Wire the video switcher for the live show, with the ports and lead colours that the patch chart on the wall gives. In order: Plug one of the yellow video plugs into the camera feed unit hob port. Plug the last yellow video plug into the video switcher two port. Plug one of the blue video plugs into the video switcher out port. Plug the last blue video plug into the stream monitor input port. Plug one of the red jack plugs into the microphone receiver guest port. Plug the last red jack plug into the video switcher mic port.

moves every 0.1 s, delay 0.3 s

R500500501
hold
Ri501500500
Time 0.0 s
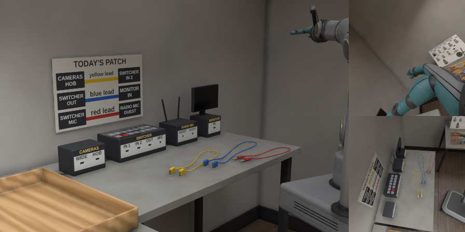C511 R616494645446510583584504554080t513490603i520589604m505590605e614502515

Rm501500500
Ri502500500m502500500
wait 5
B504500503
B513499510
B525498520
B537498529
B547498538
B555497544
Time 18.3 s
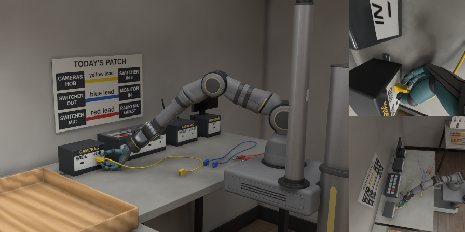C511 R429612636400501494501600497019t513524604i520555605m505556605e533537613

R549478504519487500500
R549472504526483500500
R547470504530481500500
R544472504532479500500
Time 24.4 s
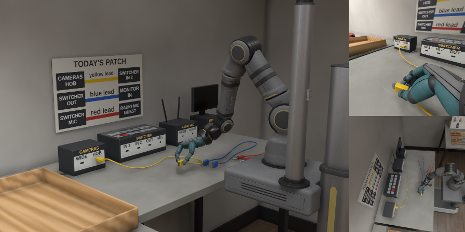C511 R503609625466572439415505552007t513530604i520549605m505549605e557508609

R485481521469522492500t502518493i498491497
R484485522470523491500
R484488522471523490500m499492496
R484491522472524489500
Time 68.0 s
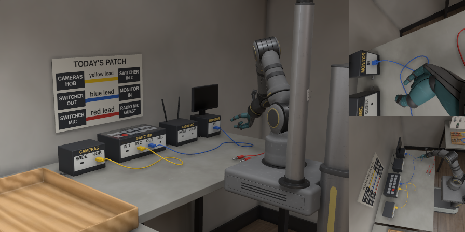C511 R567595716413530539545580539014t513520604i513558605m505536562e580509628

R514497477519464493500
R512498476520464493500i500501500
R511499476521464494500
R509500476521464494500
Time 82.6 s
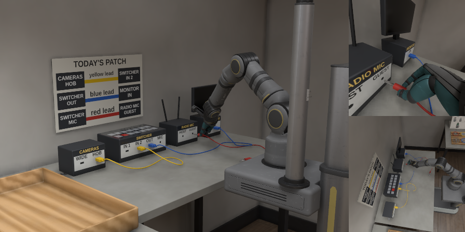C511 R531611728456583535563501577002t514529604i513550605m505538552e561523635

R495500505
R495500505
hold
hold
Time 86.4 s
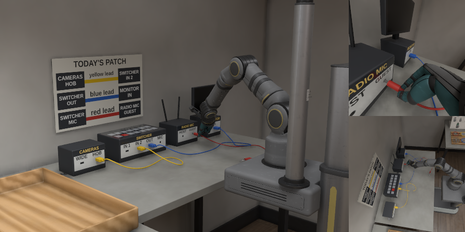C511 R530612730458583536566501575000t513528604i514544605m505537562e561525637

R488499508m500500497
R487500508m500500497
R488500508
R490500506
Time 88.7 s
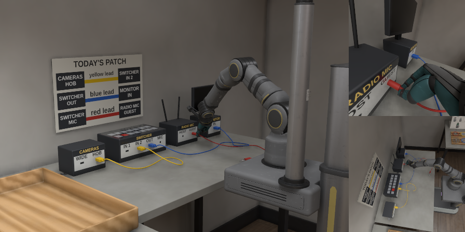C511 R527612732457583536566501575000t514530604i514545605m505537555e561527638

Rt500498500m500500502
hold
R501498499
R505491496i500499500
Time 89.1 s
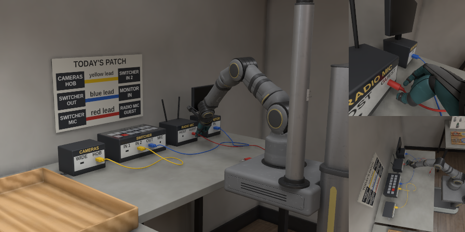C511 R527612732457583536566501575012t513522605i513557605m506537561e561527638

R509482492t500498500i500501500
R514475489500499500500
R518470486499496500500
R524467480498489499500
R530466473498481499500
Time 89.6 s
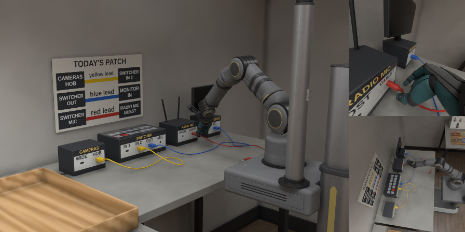C511 R529608731457583536566501575012t513522604i513557605m506536562e562523636

R535469467497473498500
R537476463496468498500
R538483460495466498500
R538490458496464498500
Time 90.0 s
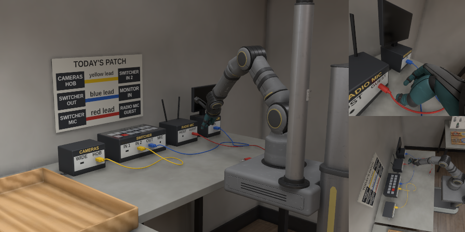C511 R535600725455583531559502581014t513521604i513558605m506537562e568514631

R538495457496464499500
R537499457496463500500
R536502457496463501500
R536504457497463502500
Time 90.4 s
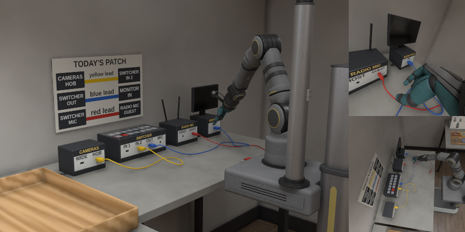C511 R548593711449586509523504597014t513521604i513558605m506537562e581504620

R537506457497463503500
R537507457498464504500
R537510457498464505500
R537512456498464507500
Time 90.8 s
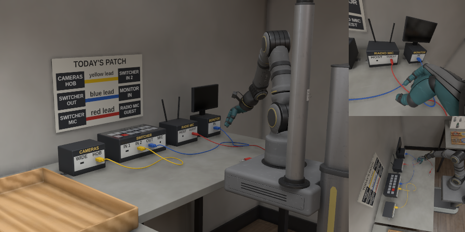C511 R557593699449585489489507599014t513521604i513558605m506537562e585503618

R535517456498463508500
R533522458499464509500e521519529
R525531463499469509500
R516537470499476507500
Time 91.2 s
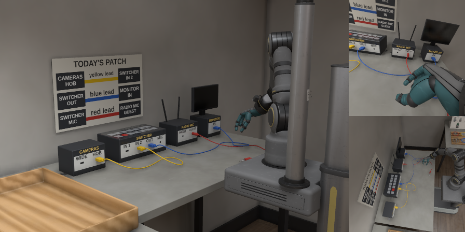C511 R569595685454583469452507588014t513521604i513558605m506537562e590504621

R506538479499485505500
R500534486
R498523493500496501500
hold
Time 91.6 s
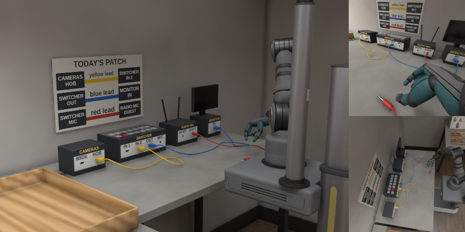C511 R577604672460579453425502566014t513521604i513558605m506537562e596510630

R499505499
hold
hold
hold
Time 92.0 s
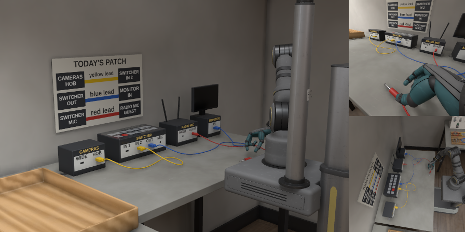C511 R577612668462578450421500561014t513521604i513558605m506537562e598515636

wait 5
R499503499500506500500
R499506498500513500500
R500509496500518500500
R500511495500520499500
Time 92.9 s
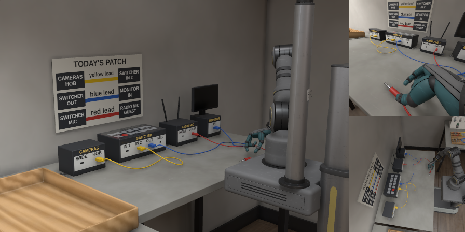C511 R577613668462578450420500561014t513521604i513558605m506537562e598515636

R498513495500517499500
R495514495500512500500
R494515495500507500500
R494514495
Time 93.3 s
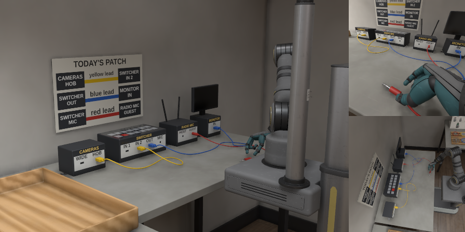C511 R577616667454578458433500574014t513521604i513558605m506537562e599514634

R495510496
hold
hold
Rt500503500i500498500
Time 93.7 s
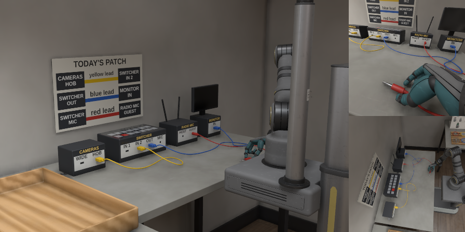C511 R575620666450578462439500579014t513521604i513558605m506537562e600515635

Rt499505500i500496500
hold
Rt499505500i500496500
Rt499505500i500496500
Ri500496500
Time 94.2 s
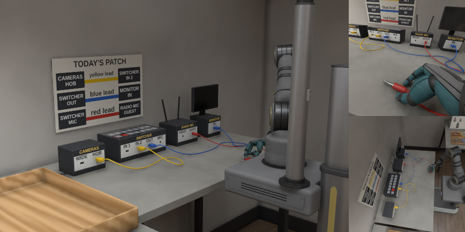C511 R575621665450578462439500579010t514523605i513556605m506537562e600515636

Rt499505500i500495500
Rt498505500i500495500
Rt499504499i500496499
Rt500512495i502488495m500500498
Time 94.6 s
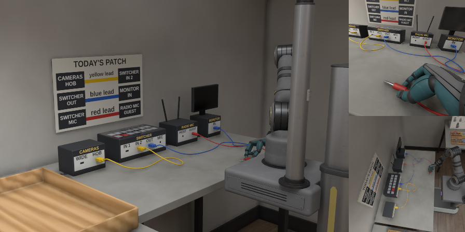C511 R575621665450578462439500579004t514527605i513552606m506537562e600515636

Rt501520491i504480491m500500497
Rt501523490i504478490
Rm500500497
Rm500500497
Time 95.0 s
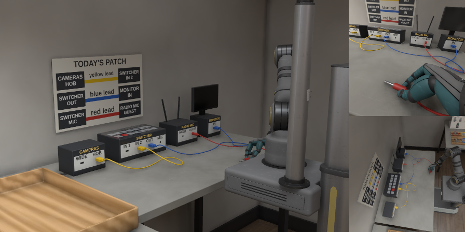C511 R575621665450578462439500579001t514529604i514550605m506537561e600515636

hold
Rm500500497
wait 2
R500490500t502522491m500500498
R498479501
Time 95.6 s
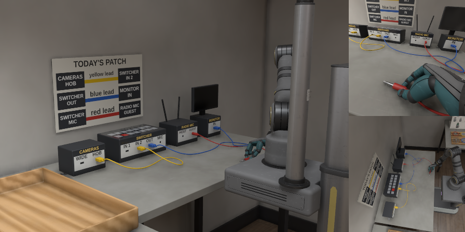C511 R575621665450578462439500579001t514530604i514550605m506537556e600515636

R492465503498503501500t502519492i502482492m500501498
R482459506494506501500t501512496i501488496
R466461512489510502500t501511496i501490496m500501499
R450468516484513503500t501513495i502487495
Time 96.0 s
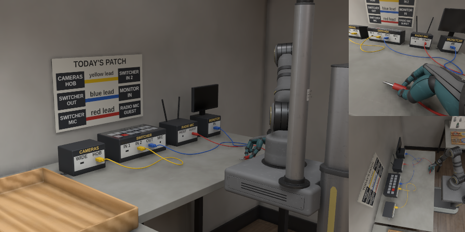C511 R574617666450578462439500579001t514530604i514550605m506537554e599514634

R439479518480516504500t502515494i503485494
R433488518478519503500t502518493i503482493
R432495516477522502500t502520492i503480492
R432500514478525501500t502521491i504479491
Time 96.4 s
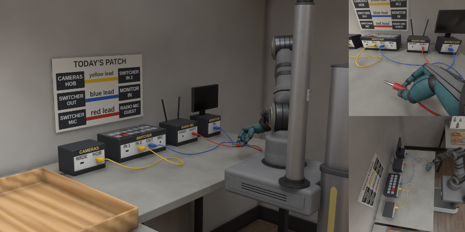C511 R564606669445572458448509585002t514530604i513551605m506538553e594507626

R435503511478528500500i502478490
R438506508479531498500t505521491
R442508506480534497500t507521491i501479490
R445510504481535496500
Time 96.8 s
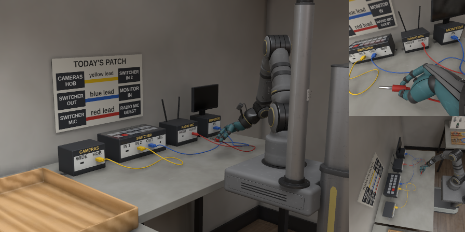C511 R542604674433560457468530590001t511531604i517550605m506538553e587506625

R448511504483537495500t508521491
R450512504484537494500
R452512506485537493500
R453513509487536493500e490515518
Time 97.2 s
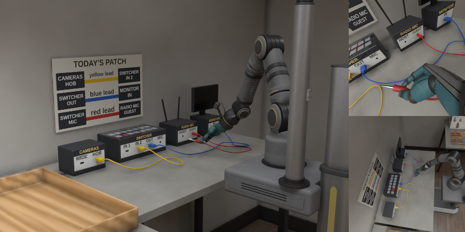C511 R522606677420554473505552585001t512530604i514550605m506538553e579507624

R453510515489533494500e495523529
R454507520491529495500e493528532
R460504522493521496500
R468502521
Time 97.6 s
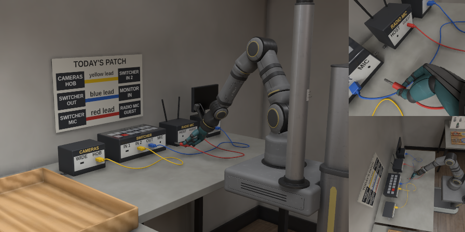C511 R508610680418557493536561570001t517530604i514550605m506538553e574509626

R480501515498506499500
Rt500522491i503480491
R496500504t499519493i502483493
Rt498512496i501489496
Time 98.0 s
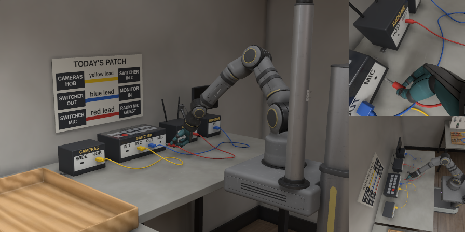C511 R496612687420560506552564556001t517530604i514550605m506538553e572517635

Rt498509497i501491497
hold
hold
hold
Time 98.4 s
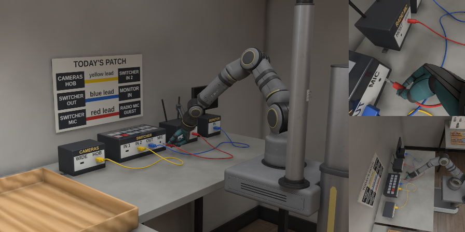C511 R494612689420560507553564555002t516530604i513550605m506538553e571520637

R501498501501497501500
R501498501502495503500
R501497501503493503500
R501498501503493503500
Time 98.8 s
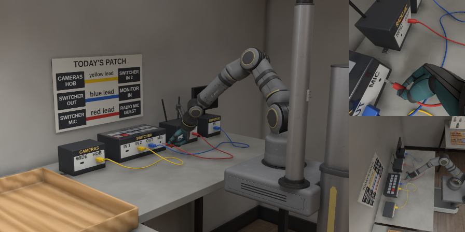C511 R494612689420560507553564555002t515529604i513551605m506538553e571520637

hold
hold
R500499500501499501500
hold
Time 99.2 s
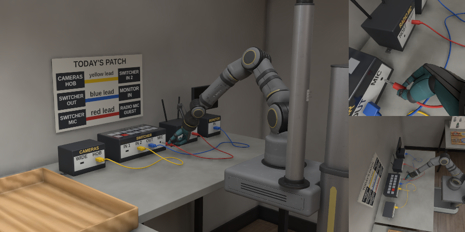C511 R494611689418557503547564561002t515529604i513551605m506538553e572519637

hold
hold
hold
R499500501498501499500
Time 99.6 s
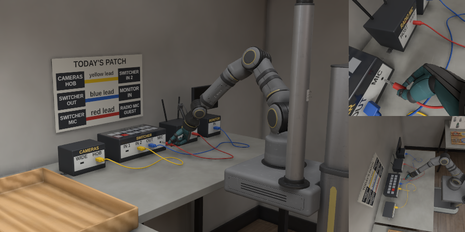C511 R494611689418557503546564562002t515529604i513551605m506538553e572519637

R498500502497502497500
R497500503
R496499504
R495499505
R495499505
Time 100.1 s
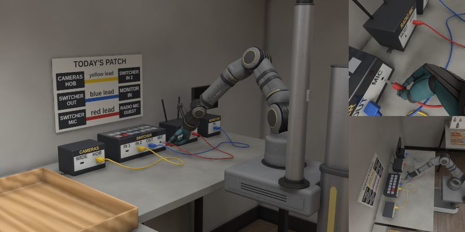C511 R494611689418557503547564561002t515529604i513551605m506538553e573519638

R495500505
R495500505
hold
Rt499510497i502490497
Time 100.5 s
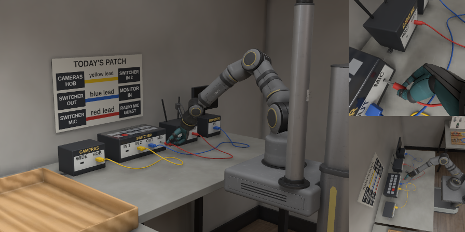C511 R493611690419559503549564560002t515529604i513551605m506538553e573521639

hold
hold
R499499502
R497499504
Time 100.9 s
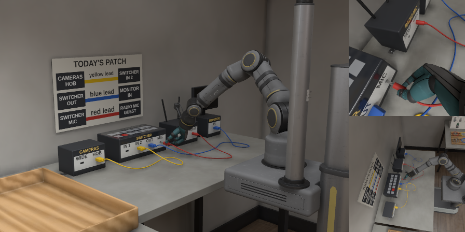C511 R491611691419559503549564560002t515529604i513551605m506538553e572522640

R495499505
R494499506
R494499506
R493499506t500511496i502487495
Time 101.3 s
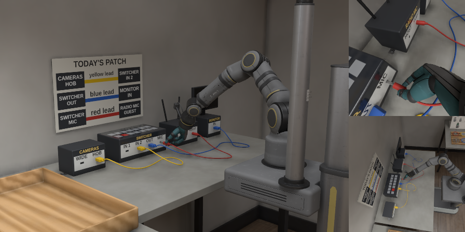C511 R491611692419559503549564560002t515530604i514551606m506538553e572523640

R494499505t501514495i502485494
Rt502516494i503483493
Rt503519492i504481492
Rt503521491i504480491
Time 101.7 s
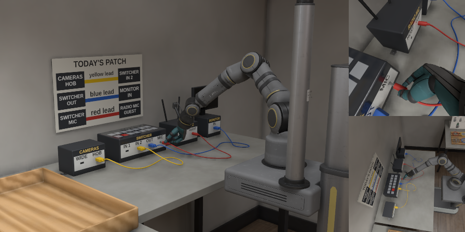C511 R490611693419559503549564559002t513530604i513551605m506538553e572524641

Rt503522491i504479490
Rt503521491
Rt502516494i503483494
R499500501t501506498i501494498
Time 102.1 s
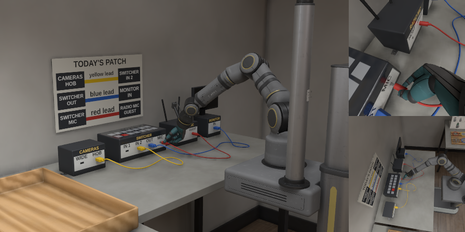C511 R489611694419559503549564559001t513530604i513550605m506538553e572525642

R500499500t500499500i500501500
Ri500501500
R501500499t500498500i500502500
R504501497t500498500
R507502494
R509502492
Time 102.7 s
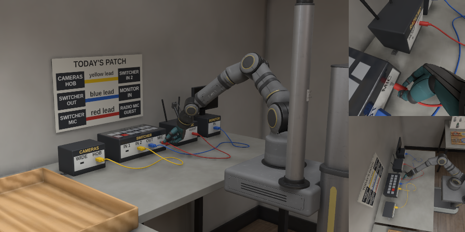C511 R489611694419559503549564559004t513528604i513552605m506538553e572525642

R509502491499500500500t500503500i500497500m500499510
Rt500505500i500495500
Rt500505500
Rt500505500i500495500
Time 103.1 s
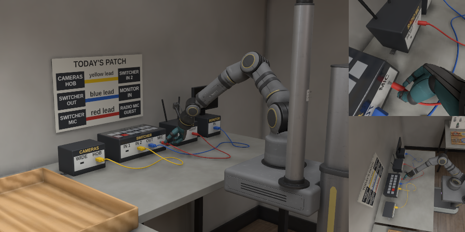C511 R491611692419559503548564560006t512527604i513553605m506538553e572523641

R500500500t500505500i501495500
R499500501t500504500i500499500
R498500502t501508497i502492497m500500499
R496500503t502516494i503484494m500500497
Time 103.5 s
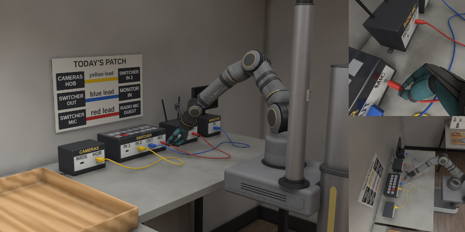C511 R492612691419559503548564559000t513531605i513549606m506537562e573522640

R495500504t502520492i503479492
R493500506i503480492m500500497
R491500508m500500497
R489500509
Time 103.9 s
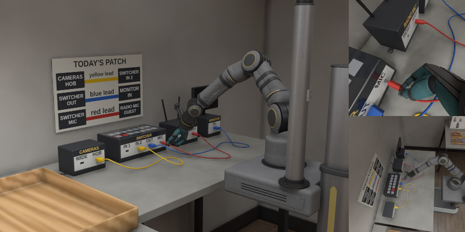C511 R492612691419559502549564559000t512532605i514547606m506537561e573523640

R488500509m500500497
R486500510
R485500511
R485500511m500500498
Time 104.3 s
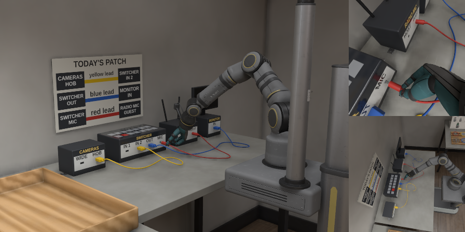C511 R492612692420559502549564559000t510532605i513546606m506537557e572524642

hold
hold
Rt505521492m500501498
hold
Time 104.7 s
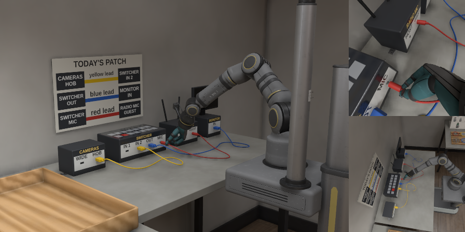C511 R490612694420560502549564558000t510531605i514545606m506537555e572526643

hold
R495499502
R497499500
R500500498
R501500497
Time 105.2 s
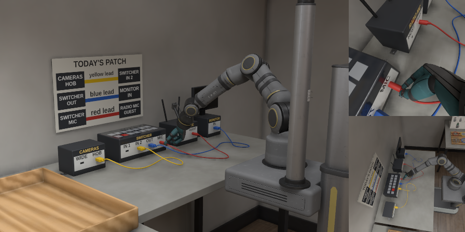C511 R490612694420559502549564558000t510531605i514545606m506538553e572526643

R501500497
R501500497
hold
hold
